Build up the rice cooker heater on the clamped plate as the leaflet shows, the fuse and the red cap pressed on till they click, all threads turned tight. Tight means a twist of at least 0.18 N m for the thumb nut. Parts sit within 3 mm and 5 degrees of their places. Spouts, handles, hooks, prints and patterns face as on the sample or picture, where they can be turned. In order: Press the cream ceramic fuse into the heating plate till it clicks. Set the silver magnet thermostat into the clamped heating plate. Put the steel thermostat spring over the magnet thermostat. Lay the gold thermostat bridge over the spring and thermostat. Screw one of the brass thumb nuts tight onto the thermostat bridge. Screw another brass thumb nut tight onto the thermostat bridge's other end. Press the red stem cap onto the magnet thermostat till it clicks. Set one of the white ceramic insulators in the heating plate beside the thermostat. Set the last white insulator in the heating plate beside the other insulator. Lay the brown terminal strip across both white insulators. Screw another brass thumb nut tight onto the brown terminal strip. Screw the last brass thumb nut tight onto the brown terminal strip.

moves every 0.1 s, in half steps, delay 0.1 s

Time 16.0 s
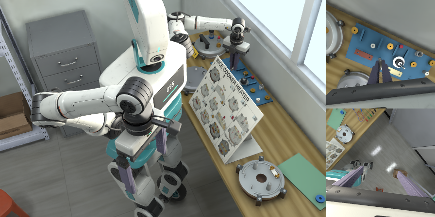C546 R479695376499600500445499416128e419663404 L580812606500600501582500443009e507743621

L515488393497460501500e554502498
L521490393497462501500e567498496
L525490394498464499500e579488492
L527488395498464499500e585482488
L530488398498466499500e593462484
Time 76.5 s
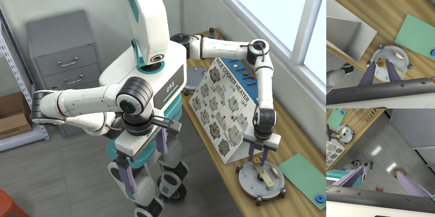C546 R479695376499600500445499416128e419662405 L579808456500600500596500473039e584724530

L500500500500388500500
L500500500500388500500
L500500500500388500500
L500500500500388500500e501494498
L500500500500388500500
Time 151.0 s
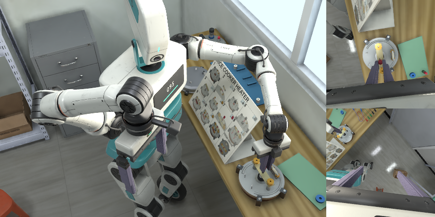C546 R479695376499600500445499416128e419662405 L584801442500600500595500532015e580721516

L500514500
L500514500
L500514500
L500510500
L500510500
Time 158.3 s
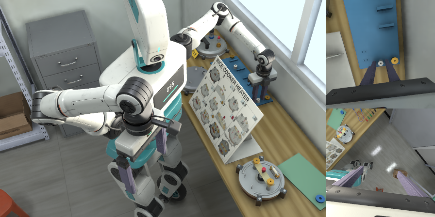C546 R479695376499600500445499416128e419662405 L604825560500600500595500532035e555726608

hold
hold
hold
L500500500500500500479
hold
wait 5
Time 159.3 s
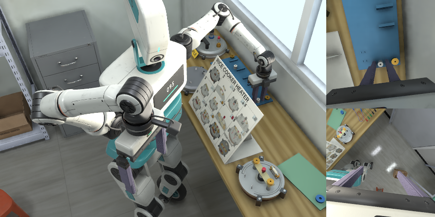C546 R479695376499600500445499416128e419662405 L604826560500600500595500532020e555726607

hold
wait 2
L498486499
L499468496
L502444484
L503426469
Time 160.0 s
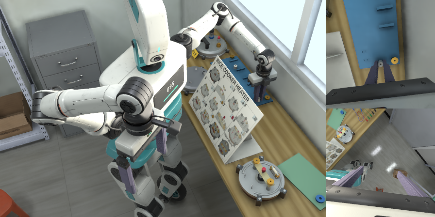C546 R479695376499600500445499416128e419662405 L604821559500600500595500532018e554726608

L501420449
L503426431
L506436419
Re501500498 L505446410e554482451
L507454405
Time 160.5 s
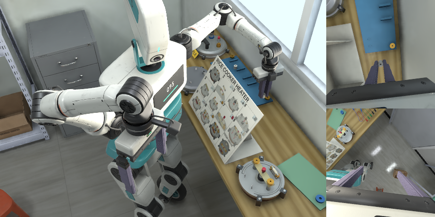C546 R479695376499600500445499416128e419662405 L605801542500600500595500532018e563723601

L507460403
L506470400
L505474398
L505478398
L503482397e541482415
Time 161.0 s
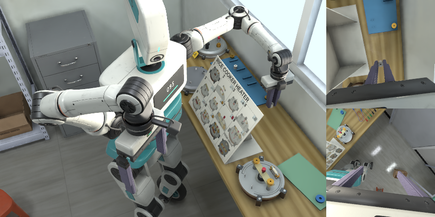C546 R479695376499600500445499416128e419662405 L606792515500600500595500532018e577718581

L499486396e536484413
L495490396e528484410
L486494397
L480496397
L468500399
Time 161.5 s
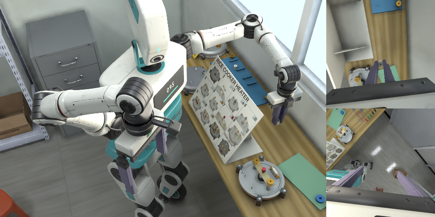C546 R479695376499600500445499416128e419662405 L605789486500600501595500532018e585715556

L458504404
L447506411
L438510418
L428516427
L422522434
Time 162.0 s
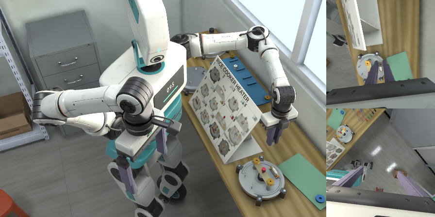C546 R479695376499600500445499416128e419662405 L591791462500600501595500532018e585716534

L419530441
L421538448
L430550458e488516451
L443558465
L465550479
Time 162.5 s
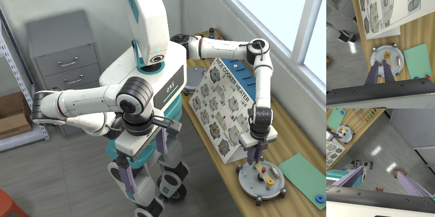C546 R479695376499600500445499416128e419661404 L570801447500600501595500532018e581720519

L486538493
L497518497
hold
hold
hold
hold
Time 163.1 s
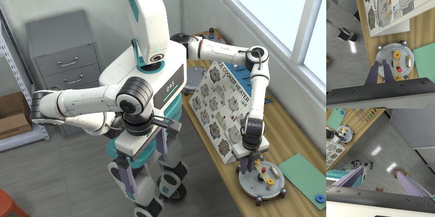C546 R479695376499600500445499416128e419662404 L567808445500600500595500532018e581723517

L502506501
L502514501
L500516500
L500514500
L499510502
hold
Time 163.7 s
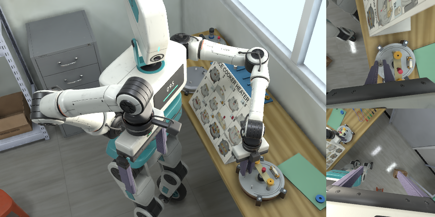C546 R479695376499600500445499416128e419662404 L567811445500600500595500532018e581725517

L500500500
hold
L500500500
L500506500
L500514500
L500522500
L500526500
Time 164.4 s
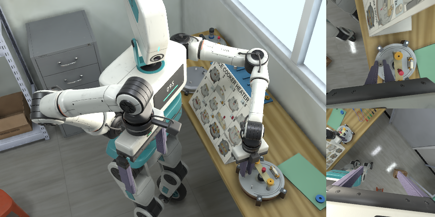C546 R479695376499600500445499416128e419662404 L567813446500600500595500532018e580726517

L500522500
L500518500
hold
hold
L500500500
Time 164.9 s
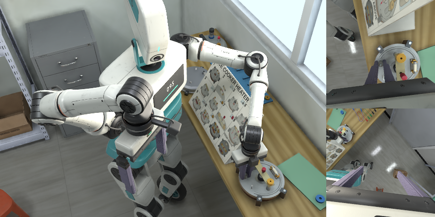C546 R479695376499600500445499416128e419662404 L567818446500600500595500532018e580728516

hold
L500500500500500500510
hold
hold
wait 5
L500486500500500500507
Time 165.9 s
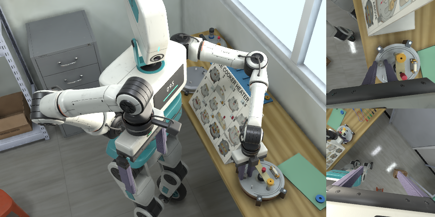C546 R479695376499600500445499416128e419662404 L567818446500600500595500532028e580728516

L502466501
L507436505
L515416512
L534414529
L554424545
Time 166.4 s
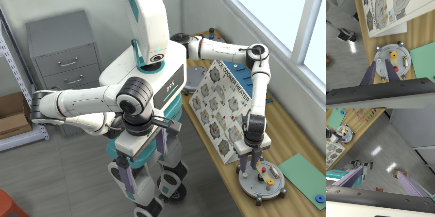C546 R479695376499600500445499416128e419662404 L571801449500600500595500532035e582720522

L569440557
L576456561
L580470567
L580478573
L573486579e502490571
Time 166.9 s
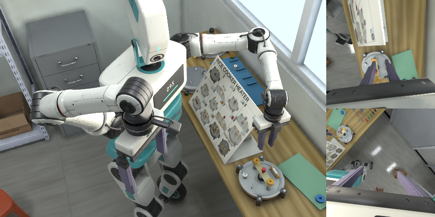C546 R479695376499600500445499416128e419662404 L591789466500600500595500532035e585715541

L567492586
L556496592
L545498599
L532500605
L519504607
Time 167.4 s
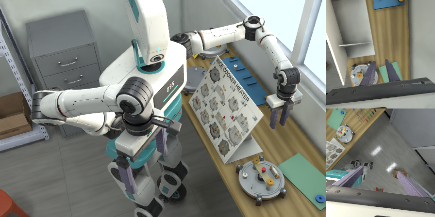C546 R479695376499600500445499416128e419662404 L605788492500600500595500532035e583715564

L506506608
L495508609
L482510608
L474512608
L468514606
